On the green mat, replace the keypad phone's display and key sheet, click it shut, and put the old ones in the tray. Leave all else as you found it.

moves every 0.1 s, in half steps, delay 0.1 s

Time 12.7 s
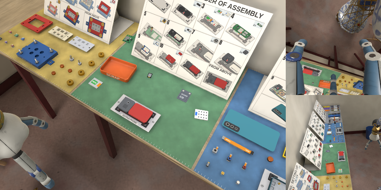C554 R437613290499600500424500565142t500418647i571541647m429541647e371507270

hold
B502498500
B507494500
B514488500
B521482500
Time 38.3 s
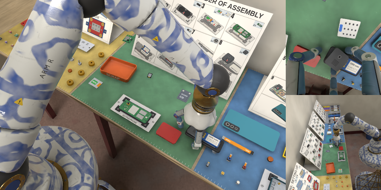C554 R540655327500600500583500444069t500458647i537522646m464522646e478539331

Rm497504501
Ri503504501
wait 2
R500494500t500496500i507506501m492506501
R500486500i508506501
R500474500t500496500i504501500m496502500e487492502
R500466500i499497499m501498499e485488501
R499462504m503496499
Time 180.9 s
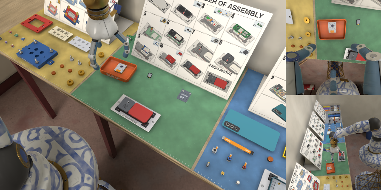C554 R470621380500600500554501416103t500441646i551530647m448530646e415528329

hold
hold
hold
hold
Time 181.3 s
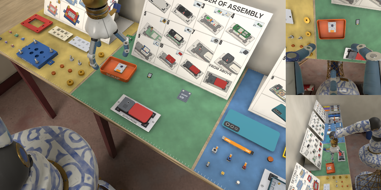C554 R470621380500600500554500416103t500440647i551530647m448530646e415528329

hold
hold
hold
hold
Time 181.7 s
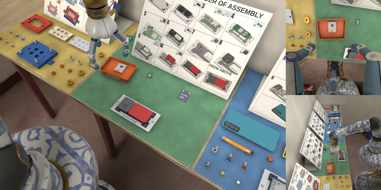C554 R470621380500600500554500416103t500440647i551530647m448530646e415528329

done
